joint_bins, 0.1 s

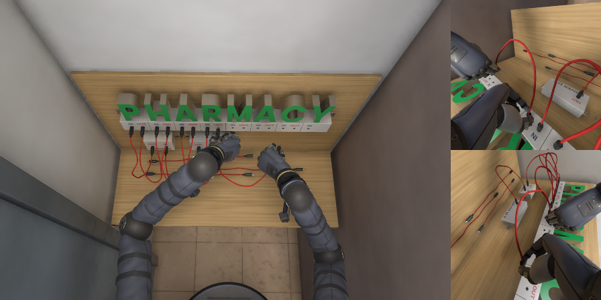R joints 47 14 -22 117 23 -94 -53, 604 -130 279, 74 -35 -57, 37 93 -9, 1, tips 14 35 124, 17 58 126, 7 45 63, -10 43 56, -22 42 51. L joints 68 12 -40 97 39 -95 -68, 638 48 302, 81 28 -51, 0 88 47, 2, tips 15 -35 125, 16 -59 126, 6 -44 74, -10 -40 66, -22 -39 59. Torso joints 702. Base. Camera 190 21 1287, 39 1 -92, 2 -100 0

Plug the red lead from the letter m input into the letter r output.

128 128 128 128 128 128 128 1 128 128 128 128 128 128 128 128 128 128 128 128 128 128 128 128 128 128 128 128 128 128 0 128 127 128 128 130 128 128 128 128 128 128 128 128 128 128 128 128 128 128
